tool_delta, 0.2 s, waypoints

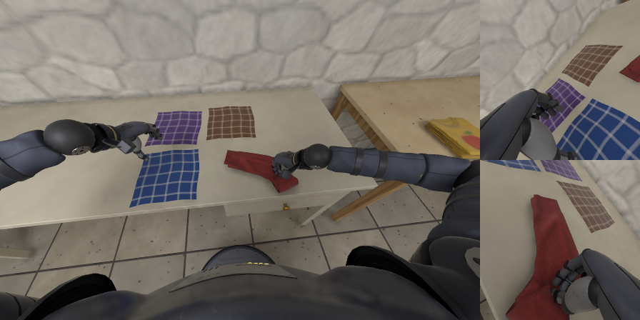R 163 575 333, 6 99 -9, -55 10 83, 3, tips 15 39 124, 21 58 125, 4 56 125, -12 53 122, -28 55 110. L -300 421 350, 4 99 14, -25 14 -96, 69, tips 15 -4 124, 21 -89 125, 4 -89 125, -12 -89 122, -27 -90 109. Base. Head -5 55. Camera 1393, 0 82 57, 100 0 0

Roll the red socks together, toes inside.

R499490502500500500501t500499500i500500500m500500500r500500500l500500500 L500500500500500500501t500500500i500500500m500500500r500500500l500499500 B500500500
